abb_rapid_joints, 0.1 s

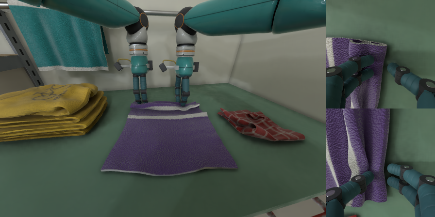R joints 84 20 -60 45 77 -95 36, 568 -71 882, -12 0 -99, 99 4 -12, 20, tips 0 -19 145, 12 19 147, -12 18 147. L joints 93 22 -84 40 101 -85 -143, 577 74 885, -13 -2 -99, 99 2 -13, 20, tips 0 19 146, 12 -18 146, -12 -18 146. Torso joints 482. Base. Head 0 30. Camera 199 0 1062, 87 0 -50, 0 -100 0
T_ROB_R: MoveAbsJ [84.4,20.2,-59.6,44.7,76.6,-94.9,36.5], vmax, fine, tool0;
T_ROB_R: g_MoveTo 20.0;
T_ROB_R: Set_thumb [0.0,-19.0,145.3];
T_ROB_R: Set_index [11.5,18.5,146.6];
T_ROB_R: Set_middle [-11.5,17.7,147.0];
T_ROB_L: MoveAbsJ [93.2,22.1,-83.9,40.2,101.3,-85.0,-142.9], vmax, fine, tool0;
T_ROB_L: g_MoveTo 20.3;
T_ROB_L: Set_thumb [0.0,19.3,145.6];
T_ROB_L: Set_index [11.5,-18.0,146.3];
T_ROB_L: Set_middle [-11.5,-18.2,146.3];
Set_torso [481.8];
Set_base [0.0,0.0,0.0];
Set_head [-0.1,30.0];

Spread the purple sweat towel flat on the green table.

T_ROB_R: MoveAbsJ [84.7,19.1,-59.7,42.0,76.9,-95.1,34.5], vmax, fine, tool0;
T_ROB_R: g_MoveTo 20.4;
T_ROB_R: Set_thumb [0.0,-19.3,145.4];
T_ROB_R: Set_index [11.5,19.0,147.3];
T_ROB_R: Set_middle [-11.5,17.3,146.9];
T_ROB_L: MoveAbsJ [92.9,20.4,-83.8,36.7,101.7,-85.9,-144.6], vmax, fine, tool0;
T_ROB_L: g_MoveTo 20.4;
T_ROB_L: Set_index [11.5,-18.1,146.3];
T_ROB_L: Set_middle [-11.5,-18.4,146.2];
Set_base [0.1,0.1,0.0];
Set_head [-0.1,29.9];
